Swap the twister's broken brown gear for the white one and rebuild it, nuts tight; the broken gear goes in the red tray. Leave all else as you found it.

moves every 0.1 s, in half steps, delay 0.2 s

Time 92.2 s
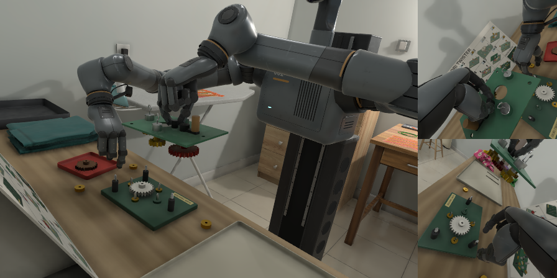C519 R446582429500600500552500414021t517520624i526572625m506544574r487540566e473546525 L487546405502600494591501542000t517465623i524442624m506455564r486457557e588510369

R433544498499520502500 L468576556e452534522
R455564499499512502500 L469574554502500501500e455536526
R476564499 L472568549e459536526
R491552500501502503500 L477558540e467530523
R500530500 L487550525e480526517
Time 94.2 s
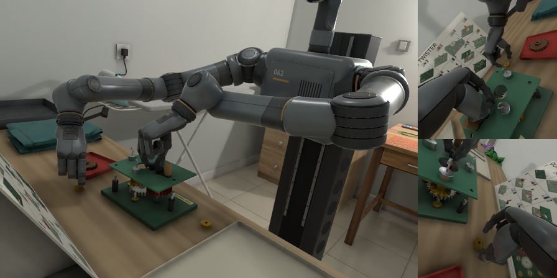C519 R426599428500600500535500406021t517520624i526572625m506544575r487541566e474547515 L475579424498600495591504542000t517465623i524442624m506455564r486457557e570528379

L502506501
L502506501
L500504500
L500504500
L502506501
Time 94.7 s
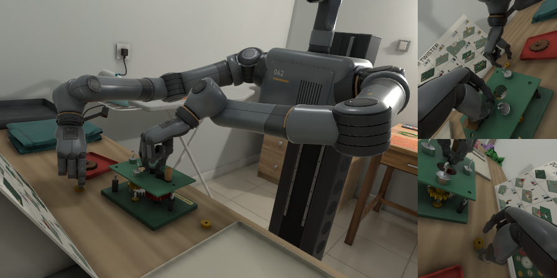C519 R426599428500600500535500406021t517520624i526572625m506544575r487541566e474547515 L475582425494600494591508542000t517465623i524442624m506455564r486457557e571530378

L502506501
L500504500
L498502499
L501500498
L504500500
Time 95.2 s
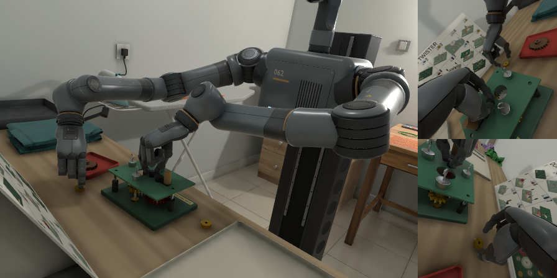C519 R427599428500600500535500406021t517520624i526572625m506544575r487541566e474547515 L475584424494600494591508542000t517465623i524442624m506455564r486457557e571532378

hold
L504498502
L503498504
L500498504
hold
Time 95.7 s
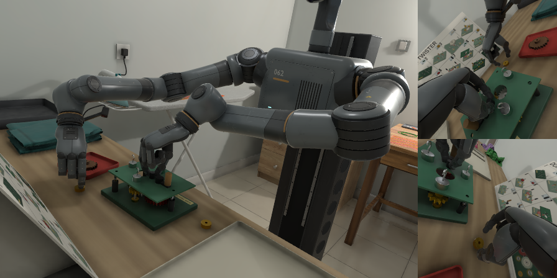C519 R427599428500600500535500406021t517520624i526572625m506544575r487541566e474547515 L476585424494600494591508542000t517465623i524442624m506455564r486457557e572532378

L497498501
L498498499
L499498497
L502498496
L504498500
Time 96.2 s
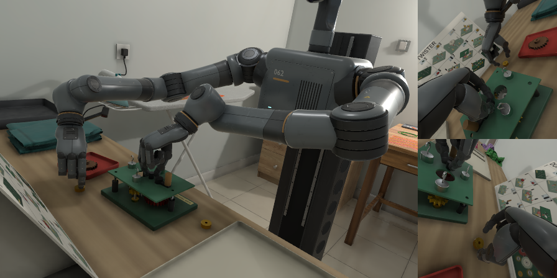C519 R427599428500600500535500406021t517520624i526572625m506544575r487541566e474547515 L475585425494600494591508542000t517465623i524442624m506455564r486457557e571532379

L504500502
L501504503
L502508501
L502508501
L502506501e497496501
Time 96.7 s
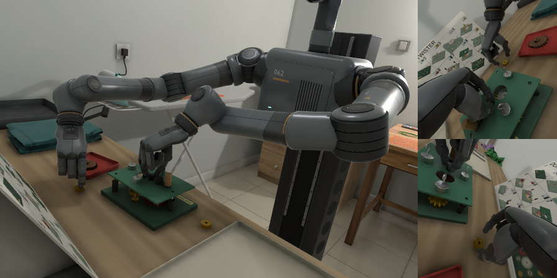C519 R427599428500600500535500406021t517520624i526572625m506544575r487541566e474547515 L475586425494600494591508542000t517465623i524442624m506455564r486457557e572533379

L502506501
L500508500
L500508500
L502508501
L502508501
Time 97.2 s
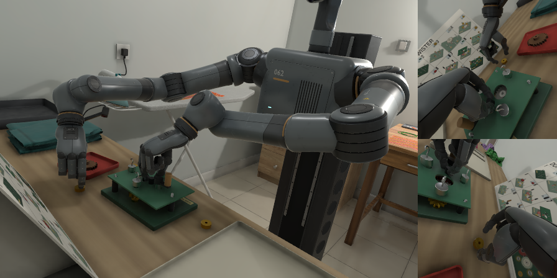C519 R427599428500600500535500406021t517520624i526572625m506544575r487541566e474547515 L475589425494600494591508542000t517465623i524442624m506455564r486457557e571533379

L500496500
hold
L500498500
hold
hold
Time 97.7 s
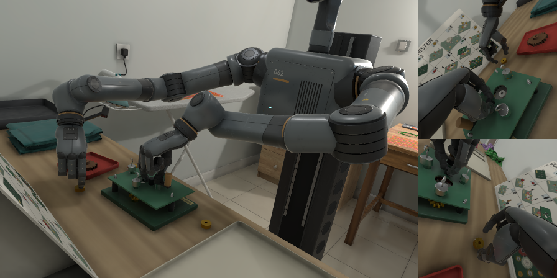C519 R427599428500600500535500406021t517520624i526572625m506544575r487541566e474547515 L475589425494600494591508542000t517465623i524442624m506455564r486457557e571534379

hold
hold
L502496501
L502496501498500499500
L500496500
L499498497
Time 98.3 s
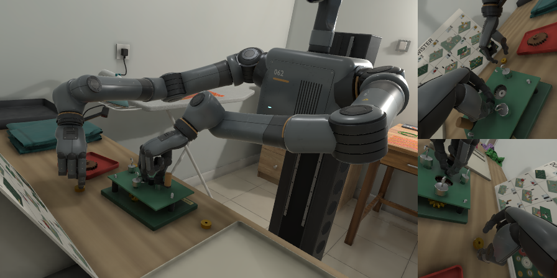C519 R427599428500600500535500406021t517520624i526572625m506544575r487541566e474547515 L475589425494600494590508542000t517465623i524442624m506455564r486457557e571534379

hold
L504500497
L504500500
L504498502
L503498504
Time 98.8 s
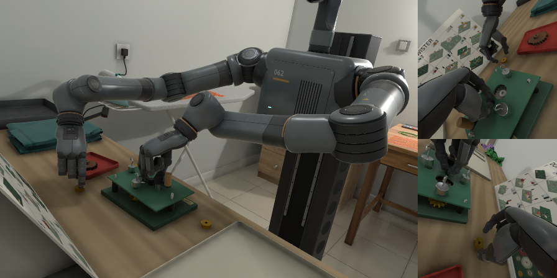C519 R426599428500600500535500406021t517520624i526572625m506544575r487541566e474547515 L475589424494600494591508542000t517465623i524442624m506455564r486457557e571534379

L502500505
L500500504
L497498501
hold
L499498497
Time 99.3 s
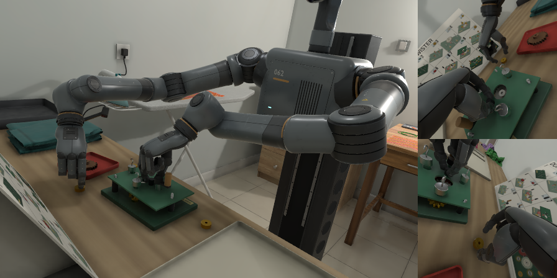C519 R427599428500600500535500406021t517520624i526572625m506544575r487541566e474547515 L475590425494600494590508542000t517465623i524442624m506455564r486457557e571534379

L501500498
L503502499
L504504502
L502506501
L502504501
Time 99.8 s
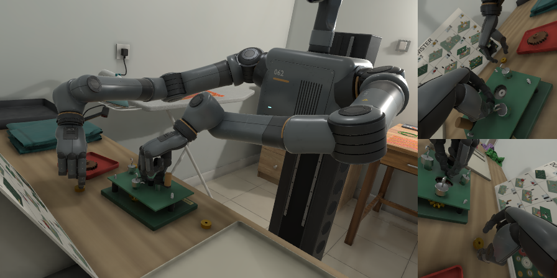C519 R427599428500600500535500406021t517520624i526572625m506544575r487541566e474547515 L475590424494600494591508542000t517465623i524442624m506455564r486457557e571534379

L500496500
L500496500
hold
L502498501
hold
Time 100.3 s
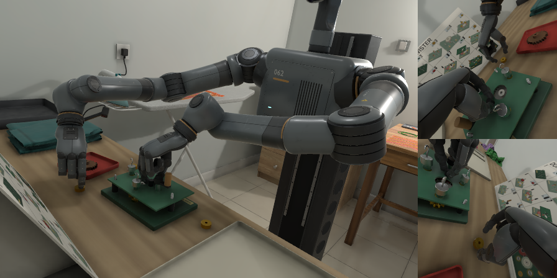C519 R427599428500600500535500406021t517520624i526572625m506544575r487541566e474547515 L475590425494600494591508542000t517465623i524442624m506455564r486457557e571534379

hold
Lt505486496i499517493
Lt502494498i499508497
Lt499500500i500499500
L502496501t500501500i500499500
L502488501t500501500i500499500
L501476498t500502500i500499500
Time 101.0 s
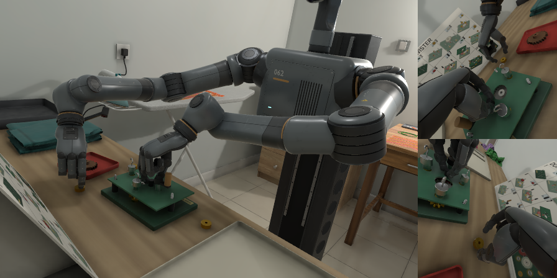C519 R427599428500600500535500406021t517520624i526572625m506544575r487541566e474547515 L475590425494600494591508542001t516466623i525441624m506455564r486457557e571534379

L501464498t500503500i500497500
L500458500t500504500m500501503r500501502
L499464502i500497500m500500506r500501505
L500472500t500503500m500500506r500501505
L500484500m500500506r500501505
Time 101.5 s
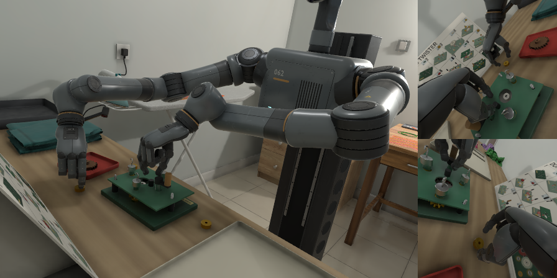C519 R427598428500600500535500406021t517520624i526572625m506544575r487541566e474547515 L475582425494600494591508542007t516470623i525437625m506455565r486457558e571531378

Li500499500m500501505r500501505
L502500501m500501504r500501504
Lr500501503
hold
Lm500500501
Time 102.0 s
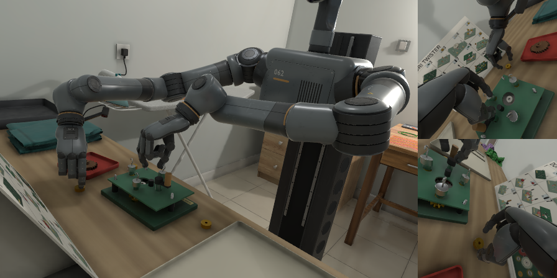C519 R427599428500600500535500406021t517520624i526572625m506544575r487541566e474547515 L475579425494600494591508542009t516472623i525436625m506456573r487459565e571530378

hold
L498502499
hold
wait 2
L510496490504486497500t501505500i501495500
L520492479507470495500e501494498
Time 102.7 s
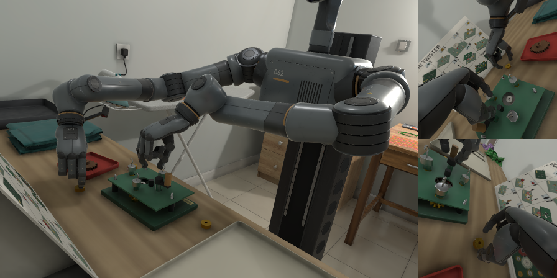C519 R427599428500600500535500406021t517520624i526572625m506544575r487541566e474547515 L475579424494600494591508542009t516472623i525436625m506456575r487460567e571530378

L525490475508466493500
L524488476508468493500
L514494487505480496500
hold
L500500500
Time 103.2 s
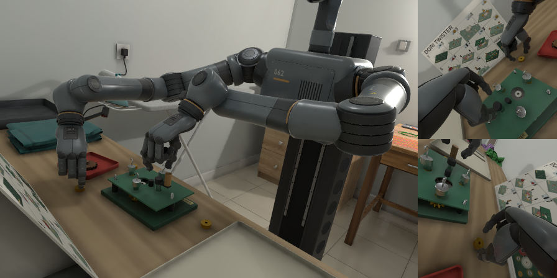C519 R427598428500600500535500406021t517520624i526572625m506544575r487541566e474547515 L481577419500600500577500564016t517476623i526431625m506456575r487460567e572530377

hold
L500502500
L500520500
L501538503
L501540503
L500532500
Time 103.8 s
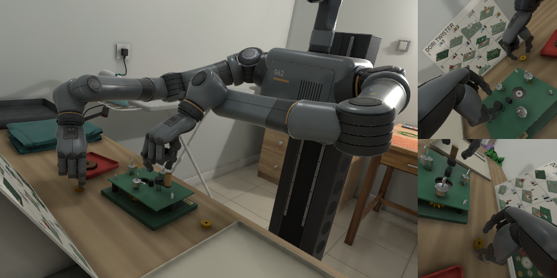C519 R427598428500600500535500406021t517520624i526572625m506544575r487541566e474547515 L481580419500600499577500564016t517476623i526431625m506456575r487460567e572532378

L500518500
hold
hold
hold
Lt500496500i500504500
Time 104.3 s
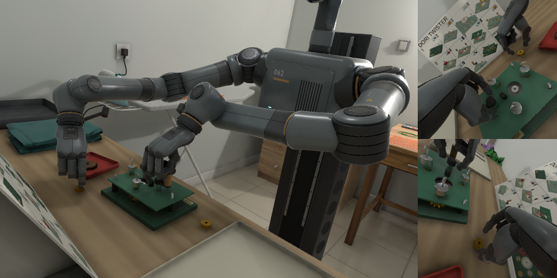C519 R427599428500600500535500406021t517520624i526572625m506544575r487541566e474547515 L481586419500600499577500564016t517476623i526431625m506456575r487460567e572534378

hold
Li500504500
Lt500497500i500504500
Li500504500
Lt500498500i500504500
Lt500497500i500505500
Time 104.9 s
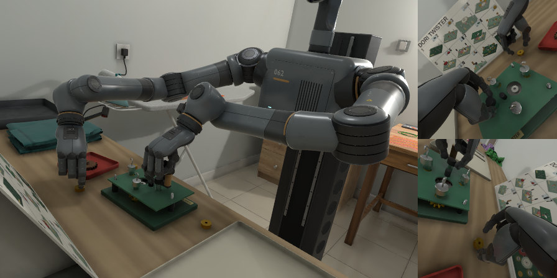C519 R427599428500600500535500406021t517520624i526572625m506544575r487541566e474547515 L481586419500600499577500564009t517472623i525436625m506456575r487460567e572534378

Lt500500501i500501499
Lt500496499i499505498m500500498r500500499
Lt501493498i500506497m500500497r500500497
L500500500502494501500
L502500501502482501500t501493498i499507498m500500497r500500497
L502500501500474500500m500500497r500500497e482500513
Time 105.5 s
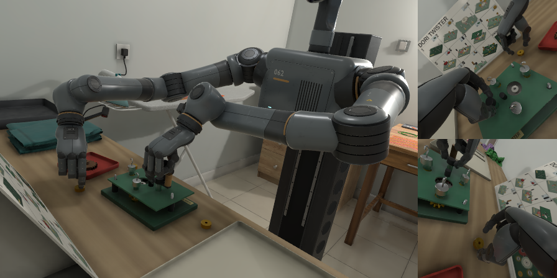C519 R427599428500600500535500406021t517520624i526572625m506544575r487541566e474547515 L481586419500600500576500565006t517471623i525439624m506456573r487460565e572534379

L502498501500472500500t501494499m500500497r500500497
L502498501500472500500m500500497r500500497
L500500500498472499500
L502500501498472499500t503495499i500505499m500500497r500499497
L502500501500472500500t503496499i500503499m500500497r500499498
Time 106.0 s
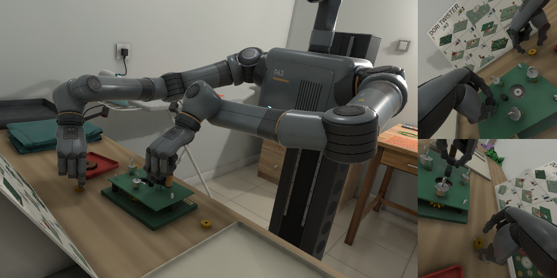C519 R427599428500600500535500406021t517520624i526572625m506544575r487541566e474547515 L481586420500600500560500580006t515470623i525439624m506456569r487460561e568535382

L500500500500478500500r500499499
Li500504499m500499500
L500500500500504500500m500500501r500499501
L500500500500518500500
L500500500500526500500
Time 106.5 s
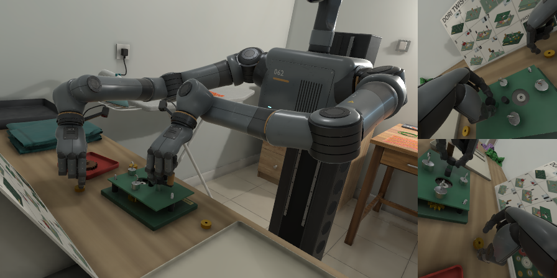C519 R427599428500600500535500406021t517520624i526572625m506544575r487541566e474547515 L481586420500600500543500590007t517470623i525439624m506456566r487459558e565537385

L501500498500528500500e517484480
L501500498500528500500
L500498500500528500500
L500500500500528500500
L500500500500528500500
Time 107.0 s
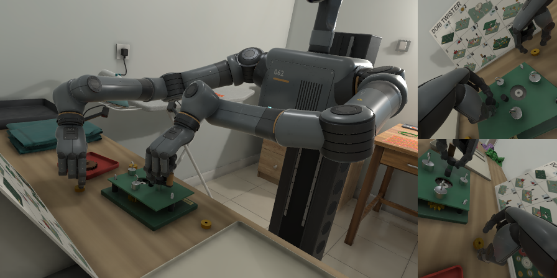C519 R427599428500600500535500406021t517520624i526572625m506544575r487541566e474547515 L481586419500600500562500579007t518471623i525438625m506456566r487458559e568535381

L500500500500522500500
L500500500
Lt499495499
hold
Li500505499
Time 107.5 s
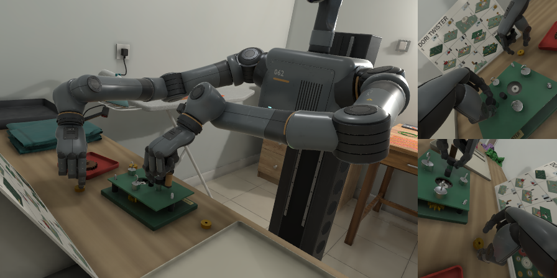C519 R427598428500600500535500406021t517520624i526572625m506544575r487541566e474547515 L481586419500600499577500564007t518471623i525438625m506456566r487458559e572533378

hold
Lt501497499i500503499
L500498500t500499500i500501500
Lt500501500i500499500
L500496500t500502500i500498500
L502490501t500502500i500498500
L502480501t500503500i500497500
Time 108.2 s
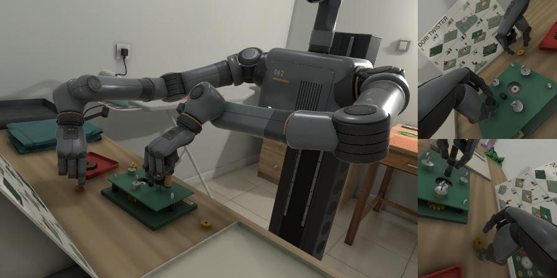C519 R427599428500600500535500406021t517520624i526572625m506544575r487541566e474547515 L481586419500600500576500564008t517471623i525437625m506456566r487458559e572533378

L500470500t500503500i500497500
L500462500i500496500m500500501r500500501
L500466500t500502500m500500504r500501504
L500482500m500500506r500501505
Lm500500506r500501505
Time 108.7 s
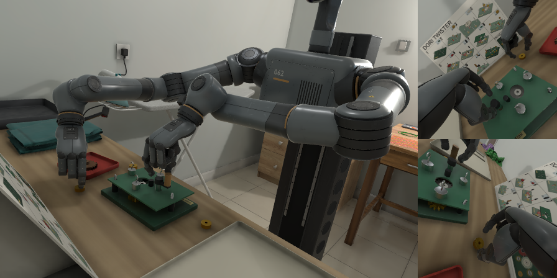C519 R427599428500600500535500406021t517520624i526572625m506544575r487541566e474547515 L481580420500600500577500564014t517475623i525433625m506456566r487458559e572531378

L501500498500502500500m500500504r500501504
Lm500500503
L500500500
L503490499t500504501i500497500e502488496
L512466495500498500500
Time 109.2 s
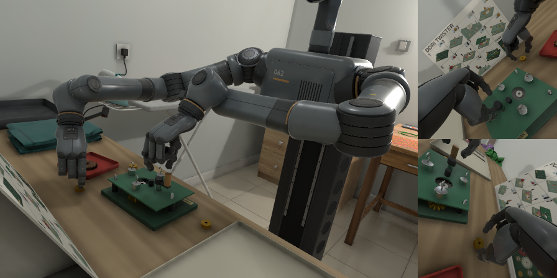C519 R427599428500600500535500406021t517520624i526572625m506544575r487541566e474547515 L481577419500600500577500564015t517476623i525431625m506456574r487460566e572530378

L529456484t500503500
L560472468500496500500
L579500458500492500500
L580528456500492500500e579506467
L572552459501494498500
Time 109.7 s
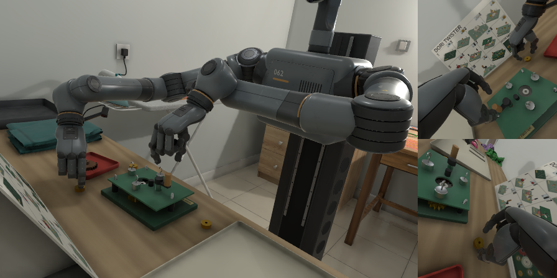C519 R426599428500600500535500406021t517520624i526572625m506544575r487541566e474547515 L488571416500600500576500565020t516479624i526428625m506456575r487460566e578527373

L562568465501496498500
L553574472500496500500
L549572476500496500500
L538564479500496500500e540516496
L522554489
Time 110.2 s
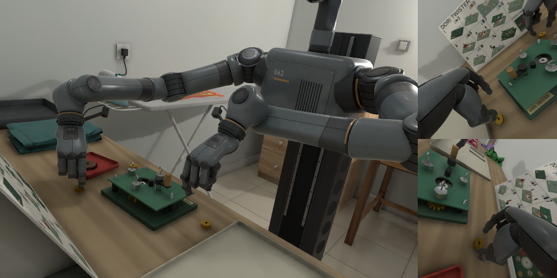C519 R427599428500600500535500406021t517520624i526572625m506544575r487541566e474547515 L508587404499600500572500570021t516479623i526428625m506456575r487460566e601533367

L507542495
L500522500
L500504500
hold
hold
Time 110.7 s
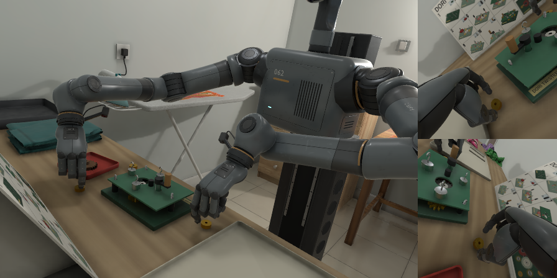C519 R427599428500600500535500406021t517520624i526572625m506544575r487541566e474547515 L512598402500600500571500571021t516479623i526428625m506456575r487460566e604536367

hold
Rt500502500i500498500 Lt500498500i500501500
R502504501t500504499i499496499 L499504502
R503506504t500502500i500498500 L500508504
R503508504 L500510504i500501500
R502510501 L499510502
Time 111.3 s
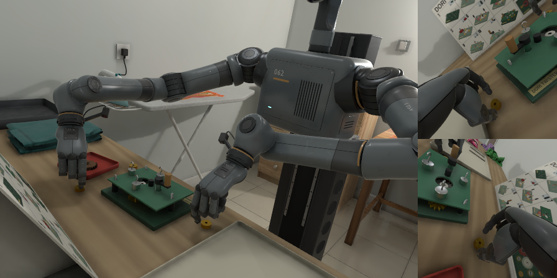C519 R427599428500600500535500406017t517523623i526570625m506544575r487541566e474547515 L512598402500600500571500571019t517478623i526429625m506456575r487460566e604536367

R500512500 L499510502
R500512500 L502510501
R502510501 L502510501
R502510501 L500510500
R500510500 L500510500
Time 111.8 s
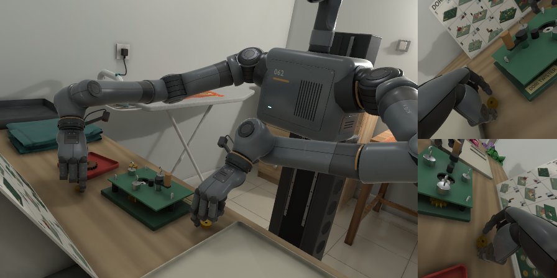C519 R427602429500600500535500406018t517522624i526570625m506544575r487541566e475549515 L512601403500600500571500571018t517478623i526430625m506456575r487460566e604538368

R500510500 L500512500
R500510500 L500512500
R500498500 L502500501
Li500499500
L498500499
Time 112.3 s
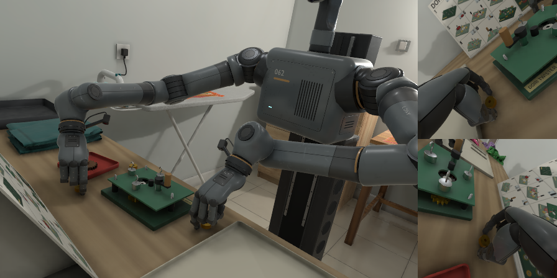C519 R427604429499600500535500406018t516522624i526570625m506544575r487541566e475549515 L512603403499600500571501571018t517477623i526430625m506456575r487460566e604539368

hold
hold
hold
R498502499
R499504497
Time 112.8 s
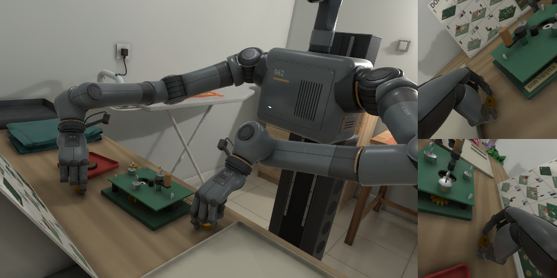C519 R427604429500600500535500406018t517522624i526570625m506544575r487541566e475549515 L512603403499600500571500571018t516478623i526430625m506456575r487460566e604539368

R501506498
R500500500
hold
R499500502
hold
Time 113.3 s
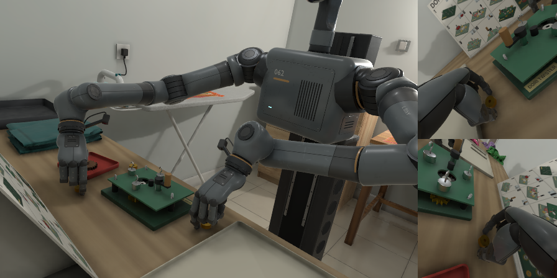C519 R427604429500600500535500406018t517522624i526570625m506544575r487541566e475549515 L512603403500600500571500571018t516478623i526430625m506456575r487460566e604539368

hold
hold
R501498498t500505500i500495500 Lt500495500i499505500
L502498501
Rt500505500i500494500 Li499505500
Rt500505500i500494500 Lt500496500i499506500
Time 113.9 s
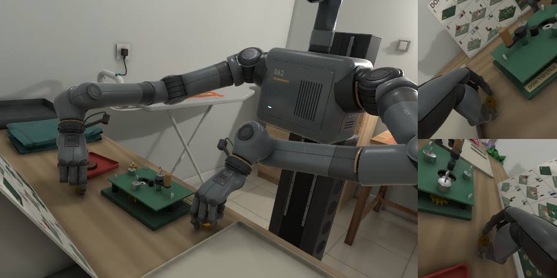C519 R427604429500600500535500406013t517526624i525566625m506544575r487541566e475549515 L512603403500600500571500571013t516474623i525433625m506456575r487460566e604539368

Rt500502500i499494500
Rt501503499i500496499 Lt501500500i500502499
Rt501508498i499493497m500500497r500500498 Lt501496499i500505498m500500499r500500499
Rt501512497i499491496r500500497 Lt501491498i499508497m500500497r500500497
Rm500500497 Lt501489497i499510497
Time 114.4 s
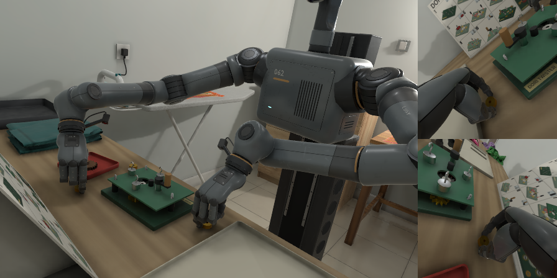C519 R427603428500600500535500406010t517527624i525563625m506544575r487541566e475549515 L512602403500600500571500571010t516473624i525436625m506456575r487460566e604539368

Rt502512497i499490497m500500497r500500497 Lm500500497r500500497
Rm500500497r500500497 Li499510497m500500497r500500497
R500498500i499489497m500500497 L500498500m500500497
R500484500m500500497r500500497 L500484500m500500497r500500497
R502466501 L499466502
